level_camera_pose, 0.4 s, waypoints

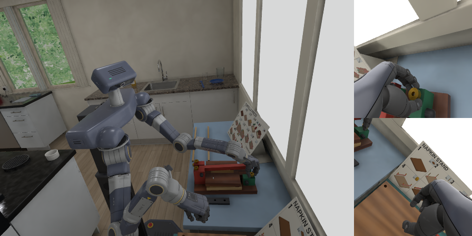R -6 645 491, 0 100 0, 100 0 4, 18, tips 15 24 125, 16 69 125, 7 44 74, -10 40 66, -22 39 59. L 304 788 831, 0 100 -1, -87 0 -49, 20, tips 15 -31 125, 24 -65 126, 6 -68 125, -10 -40 66, -22 -39 59. Base. Camera 887, -6 43 90, 99 13 0
R498661373500600500600500504018t500500500i500500500m500500500r500500500l500500500 L576697458500600499413500451020t500500500i500500500m500500500r500500500l500500500 B500500500

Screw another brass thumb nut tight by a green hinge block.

Rt500499500 L575697459500600499401500517003t501491497i499508498m500506498r500499498l501500498
